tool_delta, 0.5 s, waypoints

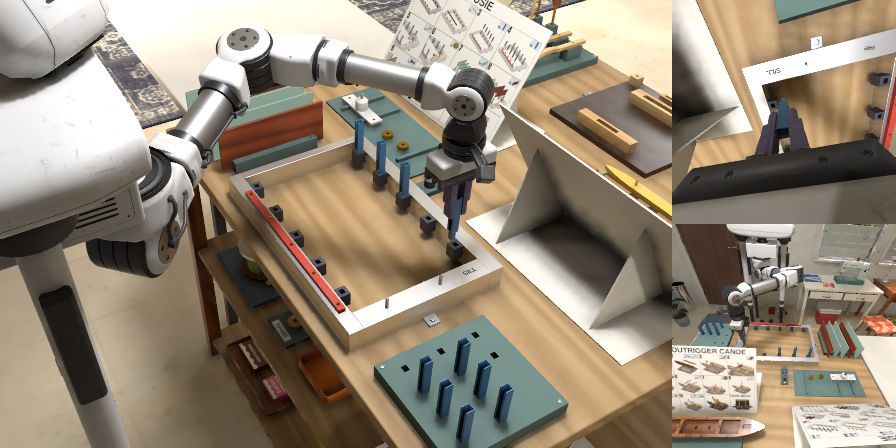R 202 832 1009, 0 100 0, -87 0 -50, 13. Base. Camera 992, 0 65 76, 100 0 0

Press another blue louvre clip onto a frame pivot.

R394470524500499500487 B500500500
